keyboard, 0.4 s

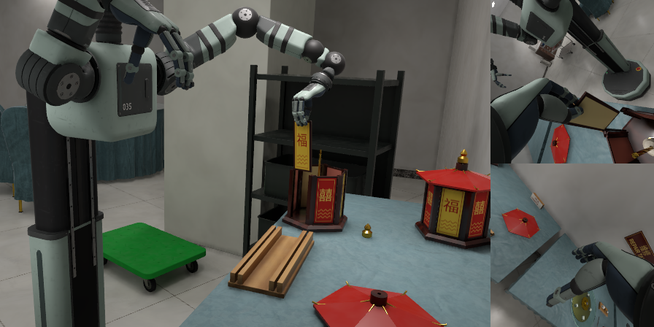R -126 28 646, 0 100 0, 93 0 -37, 81, tips 13 -10 103, 18 89 104, 3 90 105, -11 90 102. L 172 163 1285, -1 100 -9, 85 5 52, 0, tips 13 -33 104, 17 -46 105, 3 -45 105, -10 -43 102. Base. Camera 487, 1 22 97, 100 -4 0

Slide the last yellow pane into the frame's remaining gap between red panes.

L> a4 f8 w5
